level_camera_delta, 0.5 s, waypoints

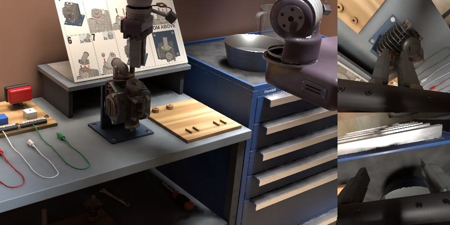R 441 481 1699, 0 100 0, -80 0 -60, 94. L -57 487 1466, 1 100 0, -32 1 -95, 20. Base. Camera 703, 2 40 92, 100 -6 0

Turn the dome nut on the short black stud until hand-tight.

R500500501 L491469497500485500499 B500500500
